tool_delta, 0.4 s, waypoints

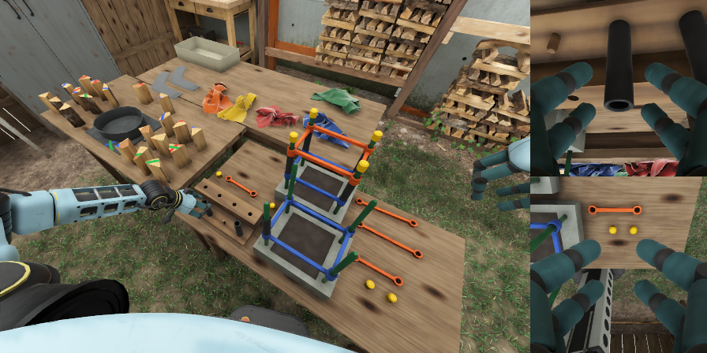R 438 331 212, 0 100 0, 85 0 -53, 25, tips 19 -21 131, 19 21 131, -19 21 131, -19 -20 131. L -246 684 382, 32 88 35, -75 1 67, 38, tips 18 27 131, 19 -27 131, -19 -27 131, -19 27 131. Base. Camera 797, 0 80 60, 100 0 0

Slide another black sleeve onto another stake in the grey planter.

R500500500500500500499i500500500m500500500r500500500 L510499517499500500472t500485497i500519496m500518496r500480495 B500500500
